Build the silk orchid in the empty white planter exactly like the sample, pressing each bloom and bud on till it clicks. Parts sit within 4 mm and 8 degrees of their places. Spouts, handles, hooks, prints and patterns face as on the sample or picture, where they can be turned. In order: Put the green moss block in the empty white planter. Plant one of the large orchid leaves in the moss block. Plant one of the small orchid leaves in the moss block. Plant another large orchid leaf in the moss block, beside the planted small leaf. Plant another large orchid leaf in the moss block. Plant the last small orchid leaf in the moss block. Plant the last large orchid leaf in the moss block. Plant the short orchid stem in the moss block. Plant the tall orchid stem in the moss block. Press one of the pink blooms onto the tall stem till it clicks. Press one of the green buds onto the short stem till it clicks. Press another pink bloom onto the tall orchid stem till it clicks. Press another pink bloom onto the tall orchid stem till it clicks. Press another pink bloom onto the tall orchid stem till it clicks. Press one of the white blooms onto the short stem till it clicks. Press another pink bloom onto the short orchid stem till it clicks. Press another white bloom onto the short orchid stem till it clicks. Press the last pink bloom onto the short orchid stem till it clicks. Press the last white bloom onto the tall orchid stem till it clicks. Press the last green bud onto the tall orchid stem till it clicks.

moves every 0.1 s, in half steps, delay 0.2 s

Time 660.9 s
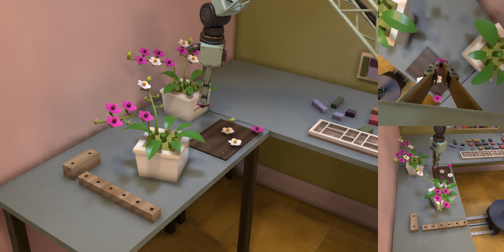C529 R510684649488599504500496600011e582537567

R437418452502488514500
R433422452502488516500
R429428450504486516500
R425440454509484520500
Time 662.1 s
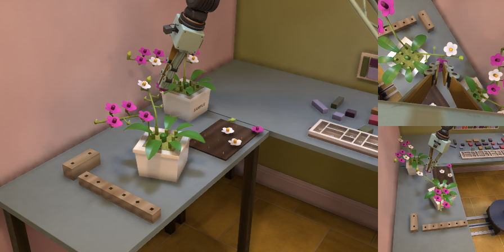C529 R477661629461591510480481596011e580522549

hold
R498508500498504500500
R494516500496508500500
R492522502496508500500
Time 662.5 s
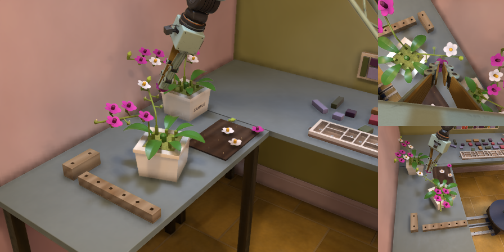C529 R477662629460591509481482596011e580522549

R492520502
R492520504498502500500
R488524506496500498500
R486530508494500496500
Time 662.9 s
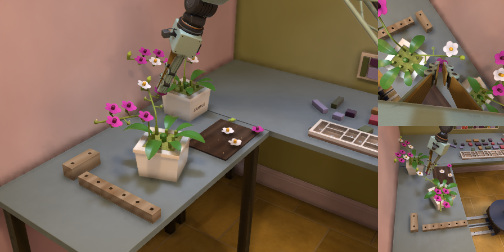C529 R475666629461592509484484597011e577525551

R486534508492500494500
R488538504494500494500
R490542502496500496500
R494540498
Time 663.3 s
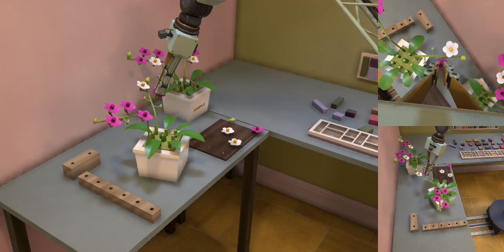C529 R473668631463593504483489598011e575531555

R494538498
R498530494500502498500
R504520490504502500500
R510508486506500504500
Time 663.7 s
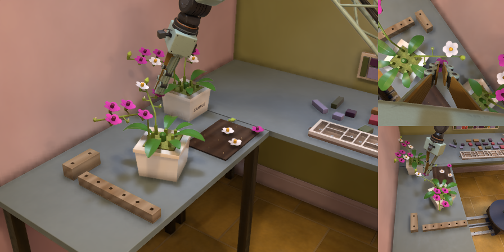C529 R473668632463593504484489598011e575531554

R512496486506500504500
R510492490
R506490494500498498500
R504492500500498498500
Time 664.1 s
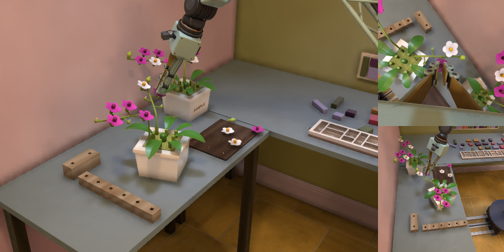C529 R474667629460591509485484598011e577525551

hold
hold
hold
hold
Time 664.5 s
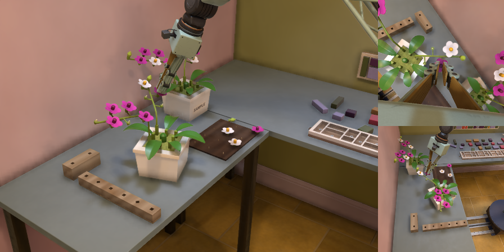C529 R475666629460591509485484597011e578524550

R500502500
R500504500
R498508500
R498510500500500500510
R498508500500500500507
hold
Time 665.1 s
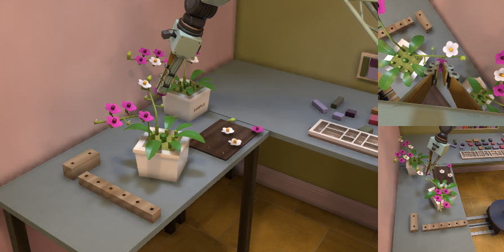C529 R475666629461591509485484597011e577525551

hold
hold
hold
hold
hold
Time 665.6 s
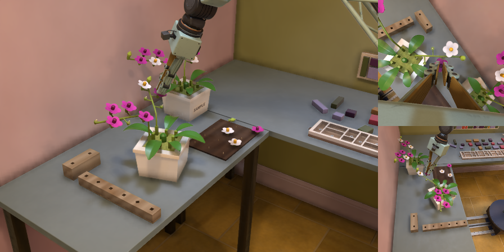C529 R475667629461591509485484597012e577525551

hold
hold
R506488500
R512476498500500500507
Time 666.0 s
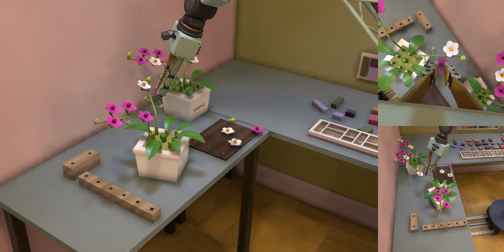C529 R475667629460591509485484597018e577525551

R516466498500500498500
R522468497500498496500
R542478505498496488500
R568490514498496484500
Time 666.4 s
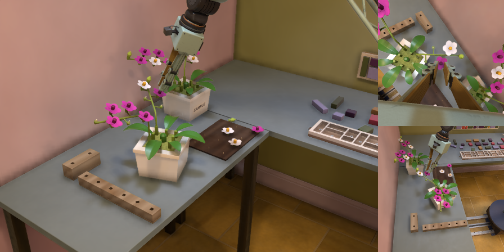C529 R478661629461592509484484597025e580521549

R589512525495496480500
R601528529495496478500
R601546535497496480500
R593560535497496480500
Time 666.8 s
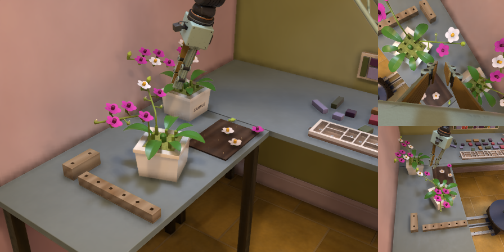C529 R494662633472596506480488597025e585520552

R587574536497496482500
R581580534497496482500
R579582532498496484500
R575584532498496484500
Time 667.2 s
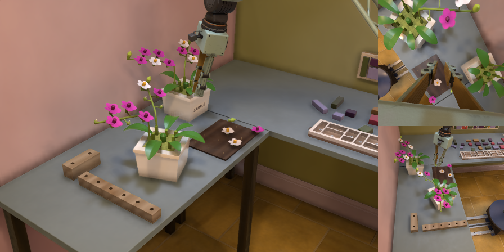C529 R512676640482598503476492597025e587526560

R575588532498498484500
R571588528500498484500
R569586526500498486500
R561580522500498488500
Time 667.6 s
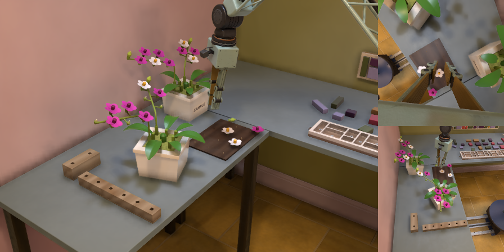C529 R527693646492600501473497596025e587535570

R551570519500498490500
R534556513500498492500
R520538507502498494500
R510526504
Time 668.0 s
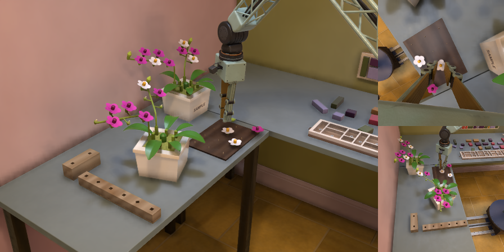C529 R538708650498600499471500596025e588544578

hold
hold
hold
hold
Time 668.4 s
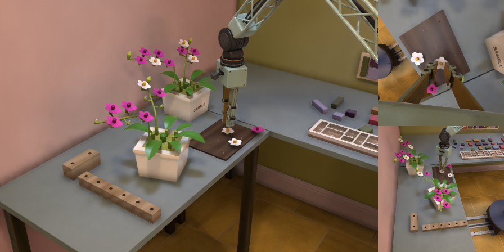C529 R539711651499600500471500596025e587546579

R500510500
R500520500500500498500
R500530500
R500530500
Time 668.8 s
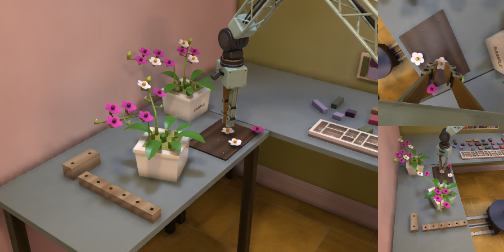C529 R539713651500600500471500596025e586547579

R500524500
R500518500
hold
hold
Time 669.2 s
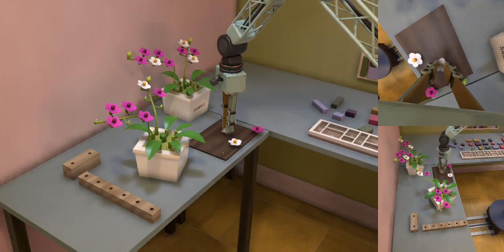C529 R539718651501600500471500596025e585550581

hold
R500500500500500500490
R500500500500500500490
R500500500500500500490
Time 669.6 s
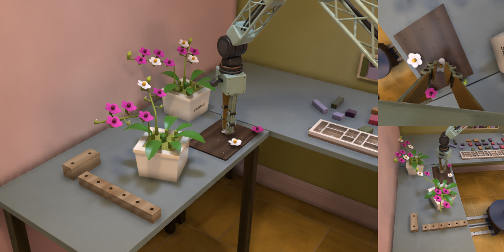C529 R539718651500600500471500596024e585550581

R500502500500500500485
hold
hold
R500500500
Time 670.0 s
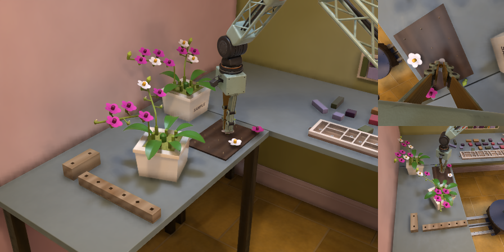C529 R539718651500600500471500596011e585550581

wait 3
R500488500
R500474500
R496466498500498502500
R490464492500496504500
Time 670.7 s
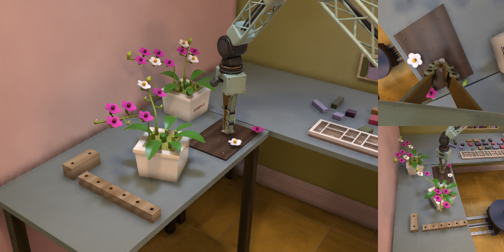C529 R539717651500600500471500596011e586549580

R473452481500494508500
R457432467502492510500
R447420457502490510500
R441414452502490510500
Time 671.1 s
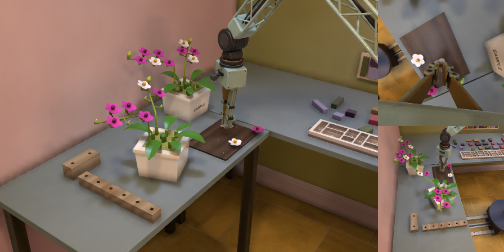C529 R536708648496600501468498595011e587541574

R437414452500490510500
R437416452500492510500
R435418452500492510500
R433418450500490510500
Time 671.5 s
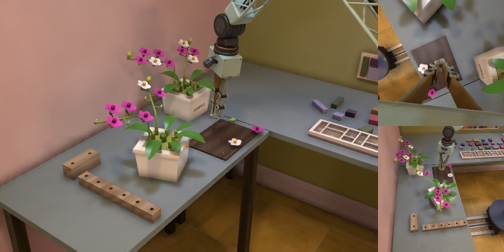C529 R524691638490599504461492592011e586528562

R431420450502488512500
R429424450502488514500
R423430448504488516500
R417440450505486518500
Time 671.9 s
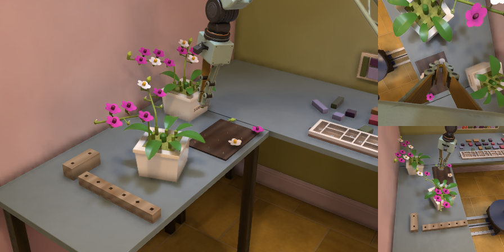C529 R510674628483598505456487589011e586519551

R411456453507482520500
R411470459509480522500
R421492466509484522500
R437508478509488518500
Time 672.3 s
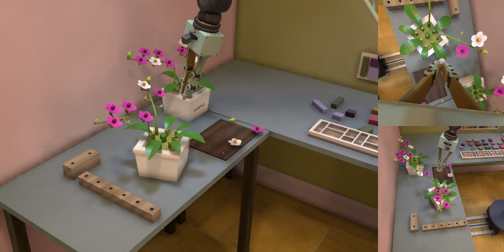C529 R492662618471595508448478583011e584514542

R460516489504492512500
R478516497502496508500
R492512502
hold
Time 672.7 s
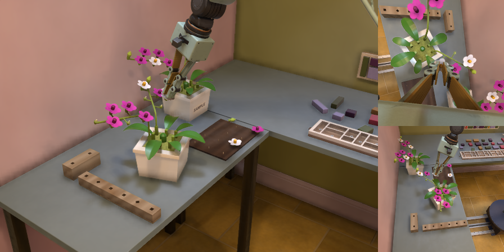C529 R481664613462592510444469577011e581515541

hold
R498508500502496498500
R494516500504492498500
R490520502504492498500
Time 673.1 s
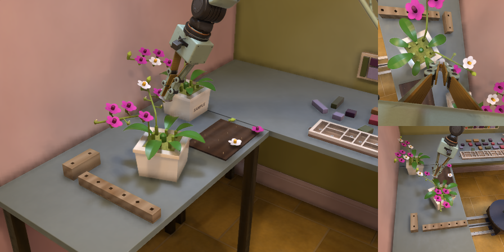C529 R480665614460591510445468577011e581515541

R492518504
R490520504498498498500
R488524506
R486526510496500496500
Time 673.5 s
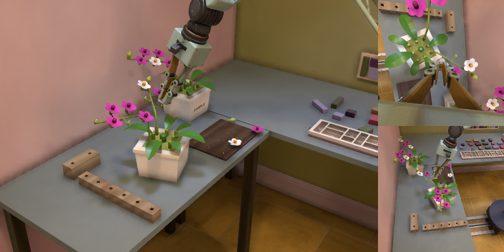C529 R479668614461592510441467574011e578518543

R488528510494500494500
R486534510494500494500
R486538506496502496500
R488538504
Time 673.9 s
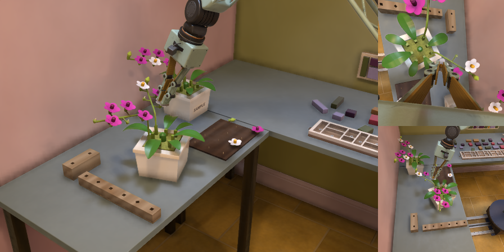C529 R477670616464593506439472574011e576523546

R490538502
R496530498500502500500
R500522494502502502500
R506512490506500504500
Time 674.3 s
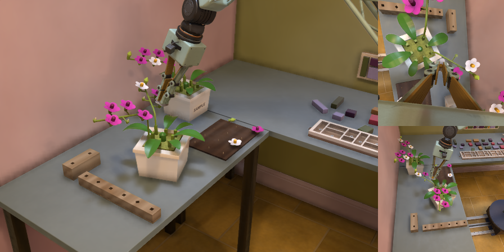C529 R476670616464593505439472575011e576523546

R510502488506500504500
R510496490504500504500
R506492494
hold
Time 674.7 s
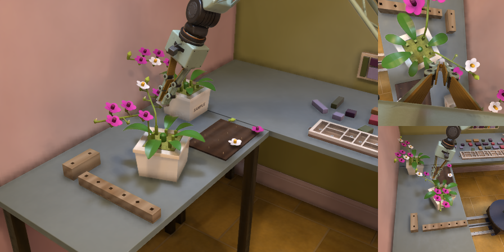C529 R478670614461592510441467574011e578519543

R502496500
hold
hold
hold
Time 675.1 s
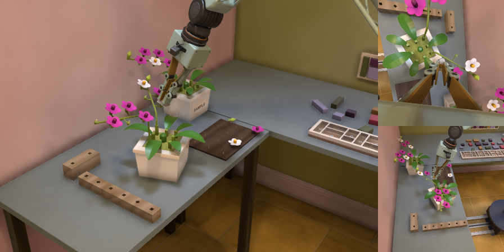C529 R478669614461591510441467574011e579518543

R500502500
R500504500
R498508500
R498508500500500498510
R498506500500500498507
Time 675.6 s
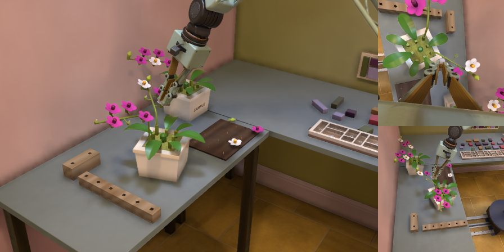C529 R478669614461591510441467574011e579518543

hold
hold
hold
hold
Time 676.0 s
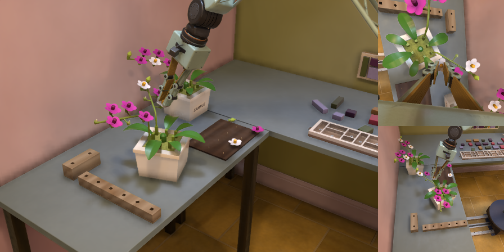C529 R478670614461592510441467574018e578519543

R504490500
R510476498500500500507
R514466498
R516472498
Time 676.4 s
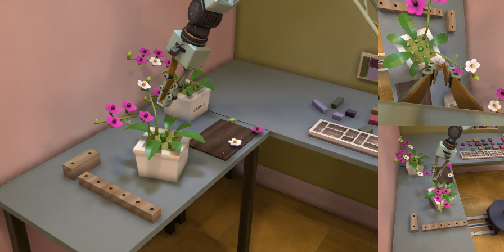C529 R479668614461592510441467574018e579517542

R528490507498500496500
R546506517498500494500
R571524532498498492500
R587534540498498492500
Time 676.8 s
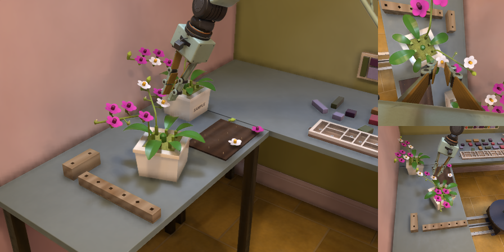C529 R485665615463592509441469574025e583515542

R599538547498500492500
R601540547498500492500
R603540545498500492500
R601542547500500492500
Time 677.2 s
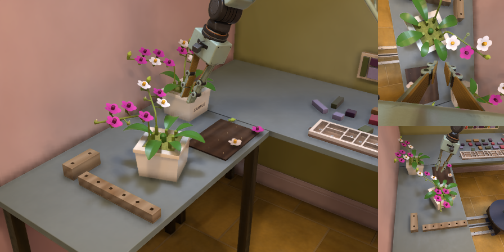C529 R504672624467594508438472574025e590515549

R603542547500500492500
R601542547500500492500
R601544547498502490500
R601544545498502490500
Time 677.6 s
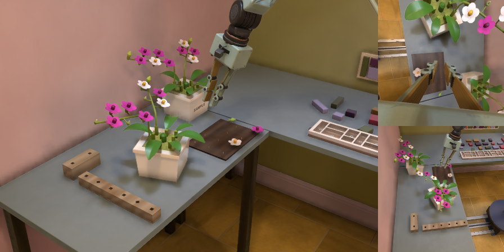C529 R525681634470595507437475574025e598518558

R601544545498500488500
R601544545500500486500
R599548543498500484500
R597552541497500480500
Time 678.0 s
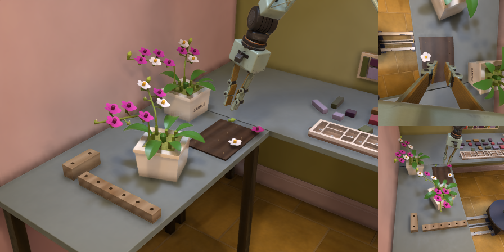C529 R546689643476597505436480574025e605522568

R589558539495500474500
R577566534495500470500
R557566526497498474500
R540558517499500480500
